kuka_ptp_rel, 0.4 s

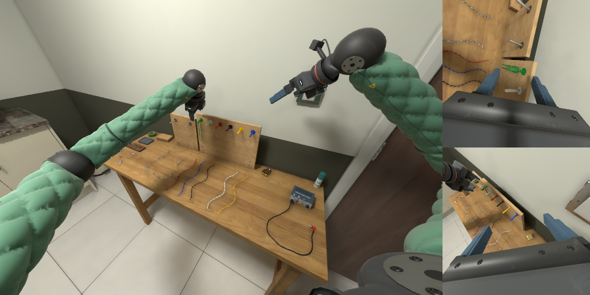R joints 42 76 -4 137 -103 87 37, 585 -408 455, 75 13 -65, 21 -98 5, 110. L joints 79 12 -63 91 -133 100 114, 886 -124 311, 54 -3 -84, 63 -64 44, 67. Torso joints 630. Camera 147 -33 607, 78 -24 -57, -30 -95 0

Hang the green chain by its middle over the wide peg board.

R: PTP_REL {A1 -0.23, A2 0.07, A3 0.12, A4 -0.11, A5 0.02, A6 -0.16, A7 -0.11}
L: PTP_REL {A1 3.71, A2 5.38, A3 -2.55, A4 7.54, A5 6.15, A6 1.00, A7 4.59}
L: GRIP(109.6)
